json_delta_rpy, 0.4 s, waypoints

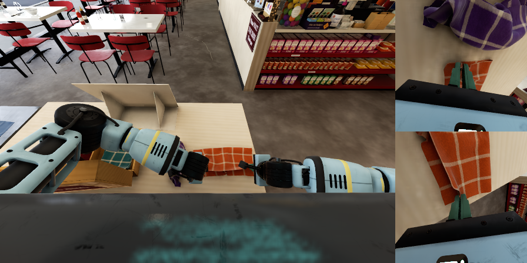R 379 -243 27, 50 0 -87, 87 -1 50, 2. L 372 5 27, 37 -1 -93, 93 -1 37, 7. Base. Head 0 52. Camera 107 0 623, 62 0 -78, 0 -100 0

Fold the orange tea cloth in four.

{"right": {"position": {"x": -3.2, "y": 0.1, "z": -1.0}, "rotation": {"roll": 0.2, "pitch": 0.2, "yaw": -0.2}, "grip": 0.01}, "left": {"position": {"x": -10.8, "y": 1.0, "z": -0.8}, "rotation": {"roll": 0.0, "pitch": 0.8, "yaw": 0.0}, "grip": 0.04}, "base": {"forward": 0.0, "left": 0.2, "turn_left": 0.0}, "head": {"pan": -0.1, "tilt": 0.0}}
